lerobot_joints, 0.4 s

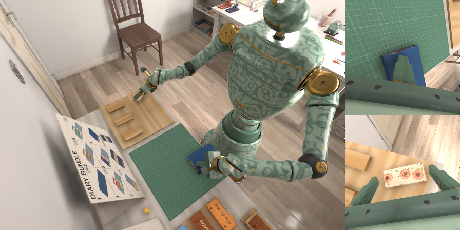R joints 36 27 -13 98 41 -130 -67, 556 -429 63, 31 -56 -77, -89 -47 -2, 110. L joints 61 39 -60 88 102 -70 -152, 565 124 38, 20 -59 -78, -50 -75 44, 0. Torso joints 291. Base. Camera 879 345 870, -36 -50 -79, -81 58 0
{"right_j1.pos": 36.5, "right_j2.pos": 26.9, "right_j3.pos": -13.4, "right_j4.pos": 97.8, "right_j5.pos": 41.1, "right_j6.pos": -130.3, "right_j7.pos": -67.3, "right_grip.pos": 100, "left_j1.pos": 60.9, "left_j2.pos": 38.7, "left_j3.pos": -59.7, "left_j4.pos": 88.3, "left_j5.pos": 102.2, "left_j6.pos": -70.4, "left_j7.pos": -151.6, "left_grip.pos": 0, "t1.pos": 291.3, "forward.pos": 0.0, "left.pos": 0.0, "turn_left.pos": 0.0}

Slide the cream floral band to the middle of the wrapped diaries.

{"right_j1.pos": 36.2, "right_j2.pos": 28.1, "right_j3.pos": -15.4, "right_j4.pos": 95.1, "right_j5.pos": 39.5, "right_j6.pos": -126.1, "right_j7.pos": -67.9, "right_grip.pos": 100, "left_j1.pos": 60.7, "left_j2.pos": 38.7, "left_j3.pos": -59.8, "left_j4.pos": 88.1, "left_j5.pos": 101.9, "left_j6.pos": -70.3, "left_j7.pos": -151.7, "left_grip.pos": 0, "t1.pos": 291.1, "forward.pos": 0.0, "left.pos": 0.0, "turn_left.pos": 0.0}
